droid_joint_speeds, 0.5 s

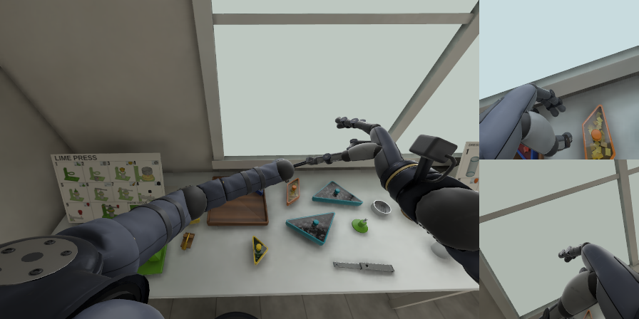R joints 51 41 -44 138 23 -66 106, 497 -33 1347, 37 81 -45, 92 -25 30, 96, tips 15 -12 123, 24 105 124, 6 106 125, -10 40 67, -21 39 60. L joints 48 9 -58 66 6 -66 90, 692 51 982, 22 -25 -95, -85 -53 -6, 35, tips 15 -22 124, 24 -72 126, 7 -72 125, -10 -40 66, -21 -39 59. Torso joints 880. Base. Camera 126 32 1595, 66 28 -69, 39 -92 0

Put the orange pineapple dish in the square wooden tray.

[0.00, 0.00, 0.00, 0.00, 0.00, 0.00, 0.00, 0.00, 0.000, 0.000, 0.000, 0.000, 0.000, 0.000, 0.000, 0.000, 0.000, 0.000, 0.000, 0.000, 0.000, 0.000, 0.000, 0.05, -0.08, -0.08, -0.33, 0.35, 0.61, -0.59, 0.64, 0.000, 0.000, 0.000, 0.000, 0.000, 0.000, 0.000, 0.000, 0.000, 0.000, 0.000, 0.000, 0.000, 0.000, 0.000, 0.000, 0.000, 0.000, 0.000]
